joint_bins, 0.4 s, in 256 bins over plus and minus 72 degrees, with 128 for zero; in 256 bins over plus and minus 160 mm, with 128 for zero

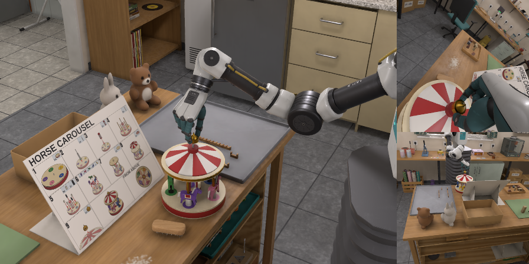R joints 43 16 76 49 -103 -58, 566 -252 1030, 0 0 -100, 38 92 0, 14, tips 15 26 124, 15 65 125, 7 45 63, -10 44 56, -22 42 51. Torso joints 455. Base. Camera 305 999 1860, 16 -83 -54, -98 -19 0

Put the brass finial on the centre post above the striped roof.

127 128 129 127 130 128 0 128 128 128 128 128 128 128 128 128 128 128 128 128 128 128 128 128 128 128
